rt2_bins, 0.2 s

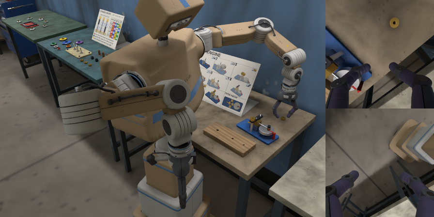R 305 -359 1157, 0 0 -100, -57 82 0, 80, tips 0 -49 146, 0 48 147. L 395 446 951, 0 -1 -100, 84 54 -1, 35, tips 0 26 146, 0 -25 146. Base. Camera 605 -813 1794, -50 67 -55, 82 57 -7

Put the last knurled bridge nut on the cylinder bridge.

0 128 128 128 128 128 128 92 128 128 128 128 128 128 124 158 116 127 128 205 184 128 128 128 128 128 128 128 128 128
